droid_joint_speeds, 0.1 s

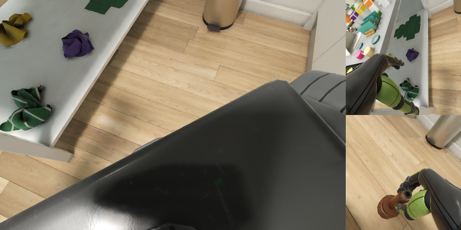R joints -38 49 -24 96 -38 -27 112, 202 -363 178, 7 15 -99, 92 -39 0, 18, tips 14 29 124, 24 62 126, 5 61 125, -10 42 56, -22 42 51. L joints 102 60 -56 118 93 -97 38, 400 225 802, 0 0 -100, -94 34 0, 96, tips 15 10 124, 24 -104 125, 6 -104 125, -10 -40 66, -22 -39 59. Torso joints 19. Base. Head -29 69. Camera 68 -27 962, 32 -17 -93, -48 -88 0

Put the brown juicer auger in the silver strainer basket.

[0.47, 0.53, -0.41, 0.45, 0.82, -0.19, -0.59, 0.97, 0.000, 0.000, 0.000, 0.000, 0.000, 0.000, 0.000, 0.000, 0.000, 0.000, 0.000, 0.000, 0.000, 0.000, 0.000, 0.00, 0.00, 0.00, 0.00, 0.00, 0.00, 0.00, 0.00, 0.000, 0.000, 0.000, 0.000, 0.000, 0.000, 0.000, 0.000, 0.000, 0.000, 0.000, 0.000, 0.000, 0.000, 0.000, 0.000, 0.000, 0.000, 0.00, 0.00, 0.00]
